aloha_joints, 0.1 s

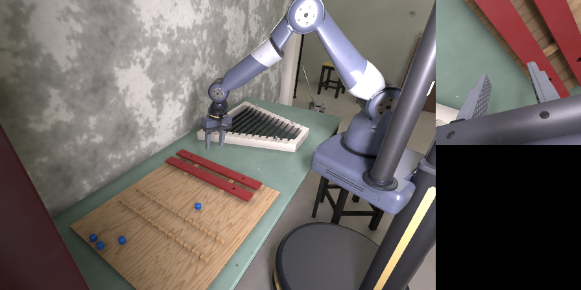R joints -44 52 76 1 45 47, 446 381 98, 7 9 -99, 6 99 10, 51. Torso joints 529. Base. Camera -247 852 615, 70 -49 -53, -59 -81 -3
[-0.771, 0.911, 1.324, 0.022, 0.789, 0.816, 0.46, 0.529, 0.000, 0.000, 0.000]

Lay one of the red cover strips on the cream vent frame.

[-0.858, 0.953, 1.237, 0.013, 0.885, 0.752, 0.46, 0.529, 0.000, 0.000, 0.000]
